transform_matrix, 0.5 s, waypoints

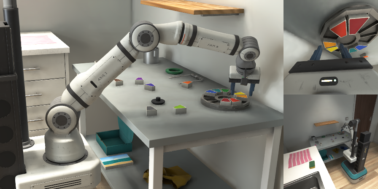R 744 -120 53, 28 41 -87, -84 55 -1, 59. Base. Camera -192 -1280 498, 38 87 -31, 92 -40 1
matrix: -0.472 -0.835 0.283 0.744 -0.727 0.550 0.412 -0.120 -0.500 -0.011 -0.866 0.053; gripper: 0.059
base: 0.000 0.000 0.000

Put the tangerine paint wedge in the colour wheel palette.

matrix: -0.198 -0.953 0.229 0.603 -0.976 0.212 0.039 -0.015 -0.086 -0.216 -0.973 0.069
